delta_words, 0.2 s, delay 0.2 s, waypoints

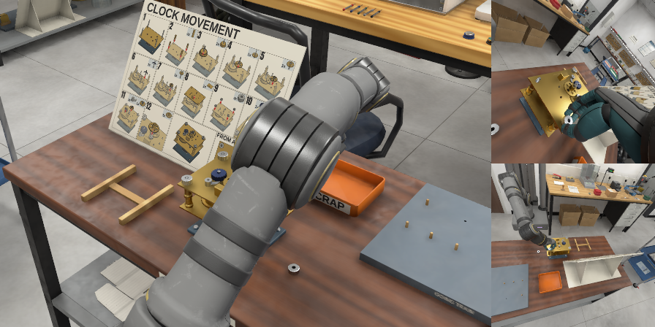R 61 578 785, 1 100 0, -91 1 42, 11, tips 12 27 104, 20 51 105, 6 50 105. Base. Camera 702, 0 57 82, 100 1 0

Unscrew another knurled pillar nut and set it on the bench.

R up 10 tipaway 0 close 11t501508498i498495498m500494497 B500500500
